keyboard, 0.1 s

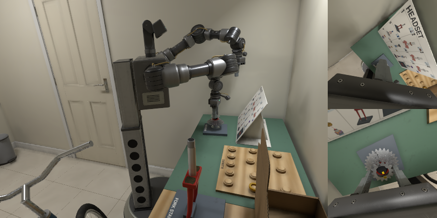R 313 508 1231, 0 100 -1, -46 -1 -89, 59. L 488 266 1348, 0 100 0, 35 0 -94, 0. Base. Camera 1390, -3 33 94, 100 8 0

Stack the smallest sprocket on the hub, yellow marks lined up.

R> x11
